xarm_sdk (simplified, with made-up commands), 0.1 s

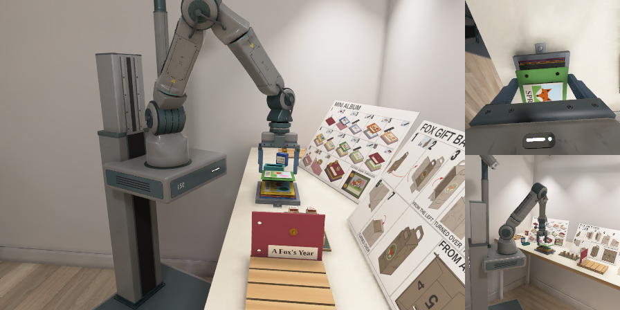R 426 114 70, 3 -10 -99, 92 40 -1, 99. Base. Camera 791 -773 370, -50 83 -26, 86 52 0
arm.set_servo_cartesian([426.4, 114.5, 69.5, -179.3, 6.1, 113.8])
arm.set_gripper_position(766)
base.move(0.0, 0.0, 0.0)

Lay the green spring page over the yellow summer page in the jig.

arm.set_servo_cartesian([426.4, 114.5, 60.8, -179.3, 6.1, 113.7])
arm.set_gripper_position(698)
